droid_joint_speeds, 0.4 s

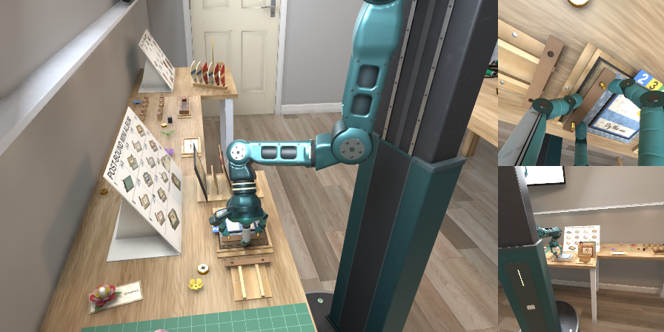R joints 36 -6 89 33 -95 70, 301 -102 28, -3 -9 -100, -28 -96 9, 55, tips 0 -7 151, 44 25 152, -43 25 152. Torso joints 806. Base. Camera 607 582 709, -36 -78 -52, -91 42 1

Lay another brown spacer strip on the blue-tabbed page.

[0.00, -0.01, 0.01, 0.00, -0.01, -0.01, 0.41, 0.000, -0.021, 0.005, 0.000, 0.001, 0.001, -0.025, 0.014, -0.004, 0.000, 0.000, 0.000, 0.000]
